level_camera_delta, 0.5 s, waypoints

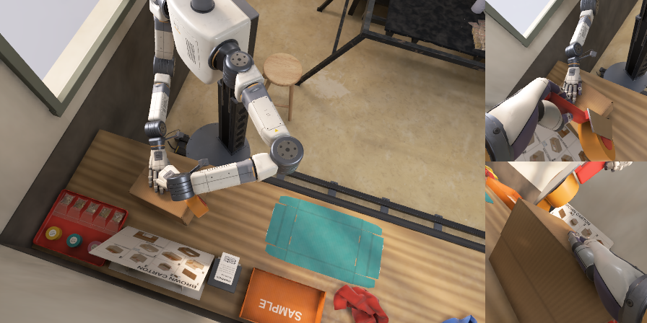R -257 1306 446, 7 88 -46, 12 -47 -88, 28, tips 50 105 74, 27 144 97, 4 153 102, -18 144 96, -40 123 85. L -162 1057 346, 13 99 -3, 70 -11 -70, 16, tips 11 -31 123, 23 -60 125, 2 -64 127, -12 -51 120, -27 -56 109. Base. Camera 2241, 6 92 38, 100 -6 0

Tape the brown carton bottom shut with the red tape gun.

R499510502502500501500t499500500i501503494m500499502r500501502l500500500 L496500502504500507486t508462482i497523489m502519491r500501499l500500500 B500500500
